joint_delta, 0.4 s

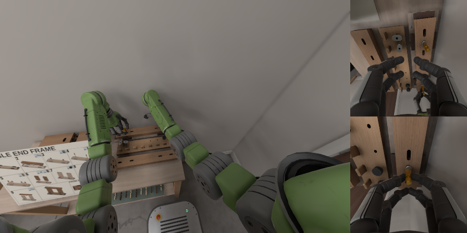R joints -23 44 10 50 116 137 145, 619 -19 937, 1 -20 -98, 100 6 0, 4, tips 18 -10 146, 18 10 145, -18 4 146, -18 -6 145. L joints 9 12 58 46 119 164 -85, 566 226 997, -2 -21 -98, 99 -13 0, 19, tips 19 18 146, 18 -18 146, -18 -18 146, -18 18 146. Torso joints 748. Base. Camera 111 -13 1592, 65 -11 -75, -17 -98 0

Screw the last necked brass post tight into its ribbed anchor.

R499500500501502498500509t500494500i500507500m500508500r500492500 L500499501500500500500500i500500500m500500500r500500500 B500500500
